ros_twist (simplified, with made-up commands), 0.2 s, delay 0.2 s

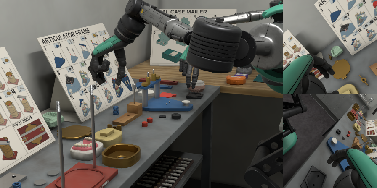R 423 -242 59, 8 -1 -100, -8 100 -1, 68, tips 14 5 124, 24 89 125, 6 89 125, -10 40 66, -22 39 59. L 525 253 174, 0 -1 -100, -100 1 0, 36, tips 15 -22 124, 24 -72 126, 6 -72 125, -10 -40 66, -22 -40 59. Base. Camera -33 1378 479, 37 -89 -27, -93 -38 -1

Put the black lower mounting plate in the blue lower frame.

right_twist: {linear: {x: 0.001, y: -0.008, z: -0.067}, angular: {x: 0.01, y: 0.03, z: 0.00}}
right_gripper: {position: 0.068}
right_thumb: {thumb_x: 0.000, thumb_y: 0.000, thumb_z: 0.000}
right_index: {index_x: 0.000, index_y: 0.000, index_z: 0.000}
right_middle: {middle_x: 0.000, middle_y: 0.000, middle_z: 0.000}
right_ring: {ring_x: 0.000, ring_y: 0.000, ring_z: 0.000}
right_little: {little_x: 0.000, little_y: 0.000, little_z: 0.000}
left_twist: {linear: {x: 0.000, y: 0.000, z: 0.000}, angular: {x: 0.00, y: 0.00, z: 0.00}}
left_gripper: {position: 0.036}
left_thumb: {thumb_x: 0.000, thumb_y: 0.000, thumb_z: 0.000}
left_index: {index_x: 0.000, index_y: 0.000, index_z: 0.000}
left_middle: {middle_x: 0.000, middle_y: 0.000, middle_z: 0.000}
left_ring: {ring_x: 0.000, ring_y: 0.000, ring_z: 0.000}
left_little: {little_x: 0.000, little_y: 0.000, little_z: 0.000}
cmd_vel: {linear: {x: 0.000, y: 0.000}, angular: {z: 0.00}}
